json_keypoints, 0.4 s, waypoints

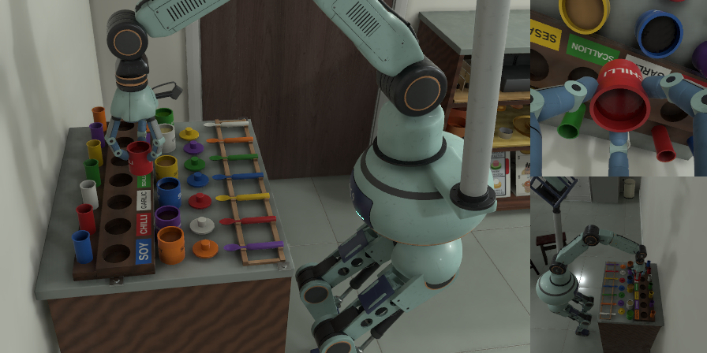R 548 12 127, 0 -1 -100, 20 98 -1, 42, tips 0 -28 145, 26 16 145, -25 15 145. Base. Camera 508 1052 776, -18 -80 -57, -98 19 4
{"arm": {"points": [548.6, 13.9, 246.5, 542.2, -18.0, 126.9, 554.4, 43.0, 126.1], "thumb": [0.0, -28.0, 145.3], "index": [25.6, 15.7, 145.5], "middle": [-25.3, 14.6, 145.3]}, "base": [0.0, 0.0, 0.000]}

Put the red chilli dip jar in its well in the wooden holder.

{"arm": {"points": [588.7, 103.0, 225.2, 588.6, 78.5, 105.4, 588.0, 125.9, 105.1], "thumb": [0.0, -1.4, 131.5], "index": [-8.7, -5.6, 123.1], "middle": [8.0, -4.9, 123.8]}, "base": [0.1, -0.1, 0.000]}
